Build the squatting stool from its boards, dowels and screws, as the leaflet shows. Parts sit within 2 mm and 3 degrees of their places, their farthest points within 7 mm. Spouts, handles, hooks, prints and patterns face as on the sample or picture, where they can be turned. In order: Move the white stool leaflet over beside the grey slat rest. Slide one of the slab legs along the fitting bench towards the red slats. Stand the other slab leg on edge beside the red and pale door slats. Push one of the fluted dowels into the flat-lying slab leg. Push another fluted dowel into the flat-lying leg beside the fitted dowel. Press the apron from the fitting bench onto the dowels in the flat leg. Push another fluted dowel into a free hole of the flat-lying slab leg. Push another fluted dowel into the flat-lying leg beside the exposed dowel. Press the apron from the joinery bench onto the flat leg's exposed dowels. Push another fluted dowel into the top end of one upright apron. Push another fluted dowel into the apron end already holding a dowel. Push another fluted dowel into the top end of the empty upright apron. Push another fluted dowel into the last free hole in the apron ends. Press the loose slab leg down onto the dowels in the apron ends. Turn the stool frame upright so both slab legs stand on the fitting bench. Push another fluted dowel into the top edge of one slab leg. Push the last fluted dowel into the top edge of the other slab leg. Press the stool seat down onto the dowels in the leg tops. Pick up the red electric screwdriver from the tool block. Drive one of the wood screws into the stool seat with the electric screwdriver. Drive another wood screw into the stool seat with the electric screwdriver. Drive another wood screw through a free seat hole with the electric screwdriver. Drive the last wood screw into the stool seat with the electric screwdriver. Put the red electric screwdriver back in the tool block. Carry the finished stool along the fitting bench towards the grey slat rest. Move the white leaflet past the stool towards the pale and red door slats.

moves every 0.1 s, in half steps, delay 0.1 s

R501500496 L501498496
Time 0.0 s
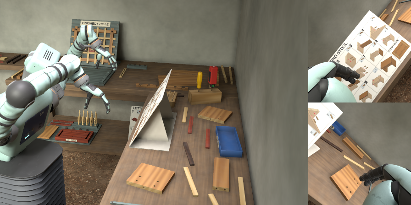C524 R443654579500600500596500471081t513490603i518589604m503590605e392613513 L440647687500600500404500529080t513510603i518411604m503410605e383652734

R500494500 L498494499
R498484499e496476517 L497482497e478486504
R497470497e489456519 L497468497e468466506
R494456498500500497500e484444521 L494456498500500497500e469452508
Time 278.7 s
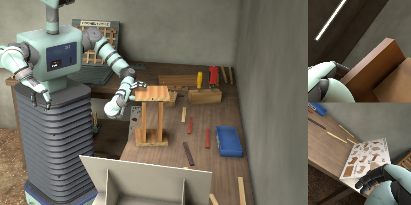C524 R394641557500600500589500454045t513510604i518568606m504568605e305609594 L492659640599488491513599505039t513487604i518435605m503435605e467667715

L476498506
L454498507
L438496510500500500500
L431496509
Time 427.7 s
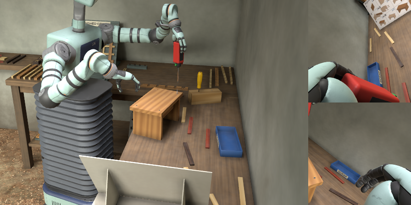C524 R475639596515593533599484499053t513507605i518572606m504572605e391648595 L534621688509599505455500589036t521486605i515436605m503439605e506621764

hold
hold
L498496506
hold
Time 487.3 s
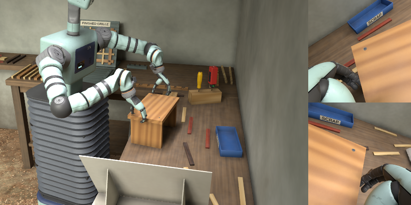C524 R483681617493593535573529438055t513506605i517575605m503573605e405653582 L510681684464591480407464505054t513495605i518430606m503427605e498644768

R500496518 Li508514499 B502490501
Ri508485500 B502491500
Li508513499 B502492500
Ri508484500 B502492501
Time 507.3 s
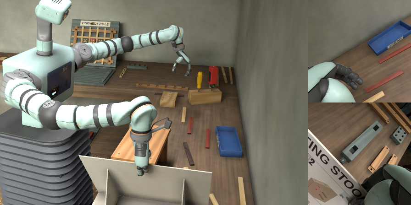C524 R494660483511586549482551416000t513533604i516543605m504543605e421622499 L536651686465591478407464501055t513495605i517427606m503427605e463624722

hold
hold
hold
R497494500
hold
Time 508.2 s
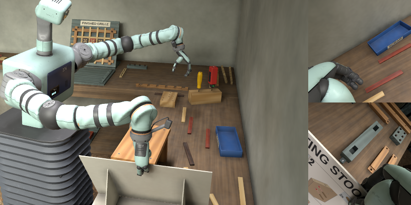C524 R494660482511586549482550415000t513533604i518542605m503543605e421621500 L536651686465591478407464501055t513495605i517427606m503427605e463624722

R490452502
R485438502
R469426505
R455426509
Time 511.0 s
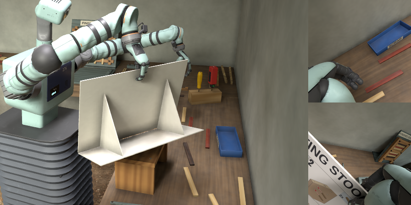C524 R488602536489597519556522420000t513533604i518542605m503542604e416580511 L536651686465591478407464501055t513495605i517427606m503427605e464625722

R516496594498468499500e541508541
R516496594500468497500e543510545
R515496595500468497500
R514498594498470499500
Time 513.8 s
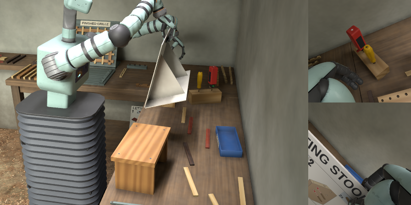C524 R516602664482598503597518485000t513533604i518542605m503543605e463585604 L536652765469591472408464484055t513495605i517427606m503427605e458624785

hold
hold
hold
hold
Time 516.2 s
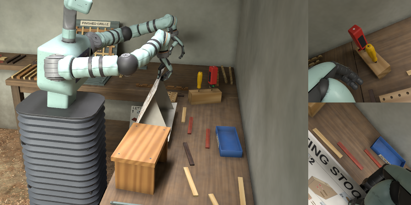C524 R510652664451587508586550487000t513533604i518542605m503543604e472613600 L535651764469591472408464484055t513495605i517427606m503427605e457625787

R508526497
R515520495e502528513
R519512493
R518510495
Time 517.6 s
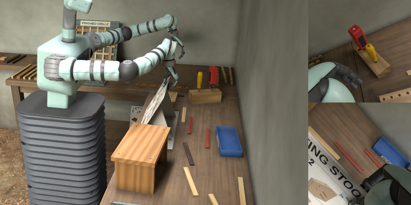C524 R517661663450586509585550487000t513533604i518542605m503542604e472621603 L535651764469591472408464484055t513495605i517427606m503427605e457625787

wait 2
Rt501519491i499486493m501494497
R497498497t499500500i500499500m500499500
Rt500499500i500501500m500501500
Rt500499500i501502500m500502500
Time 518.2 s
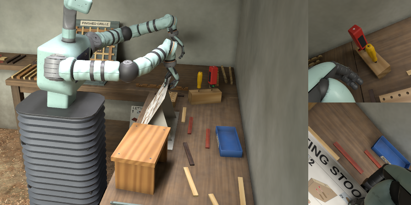C524 R518662663450586509585550487000t512532604i517542605m503543605e472621604 L535651764469591472408464484055t513495605i517427606m503427605e457624787

Rt500499499i500502499m500502499
Rt500499500i500504500m500503500
Rt500493500i500514499m500509500
Rt501486500i501522497m500514501
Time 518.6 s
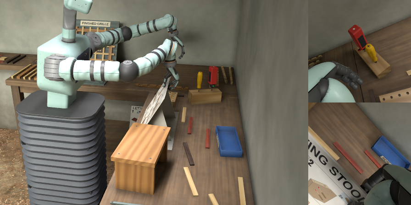C524 R518662663450586509585550487002t512529604i517543606m502545604e472622604 L535651764469591472408464484055t513495605i517427606m503427605e457625787

Rt500486500i501527494m501516501
Rt500491500i501513499
Rt500497500i500502502
hold
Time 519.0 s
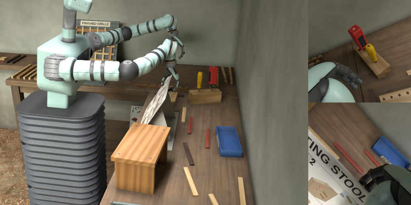C524 R518662663450586509585550487036t513516604i518568602m503561605e472622604 L535651764469591472408464484055t513495605i517427606m503427605e458625787

R501490498
R505482497
R512466495i500499500
R525444493
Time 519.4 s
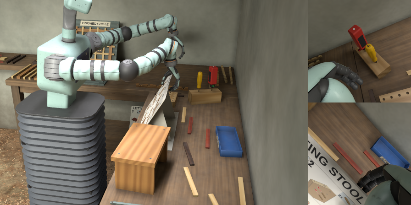C524 R519660663450586509585550487036t513515604i518564605m503563606e472620605 L535651764469591472408464484055t513495605i517427606m503427605e458625787

R518428495t500495500i500505500m500505500
R493416499t500491500i500509500m500509500
R473414503i500508500
R463422503
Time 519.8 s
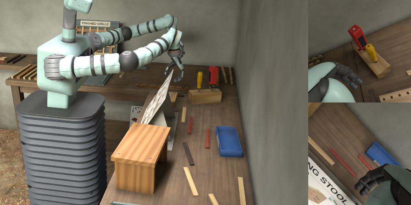C524 R522646662450586509585551487043t513512604i518568605m503568606e472611609 L536651765469591472408464484055t513495605i517427606m503427605e457625787

R465438501
R475460502
R486478501
R493490499
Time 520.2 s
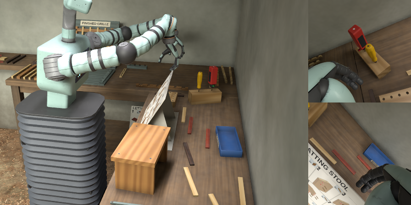C524 R516633663451587509586550487053t513507604i518572605m503572606e470602607 L535651764469591472408464484055t513495605i517427606m503427605e458625787

hold
hold
hold
hold
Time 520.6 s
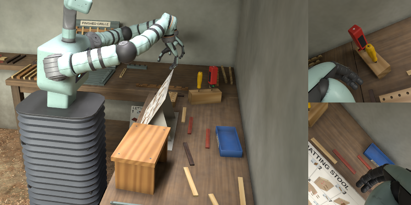C524 R515632663450586509585550487053t513507604i518572605m503572606e470602607 L535651764469591472408464484055t513495605i517427606m503427605e458625787

hold
hold
hold
R497496497
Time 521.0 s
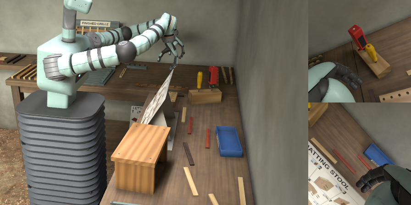C524 R515632663450586509585550487053t513507604i518572605m503572606e470602607 L535651764469591472408464484055t513495605i517427606m503427605e458625787

hold
hold
hold
hold
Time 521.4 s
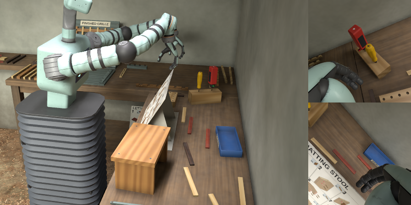C524 R515632663450586509585550487053t513507604i518572605m503572606e470602607 L535651764469591472408464484055t513495605i517427606m503427605e458625787

done
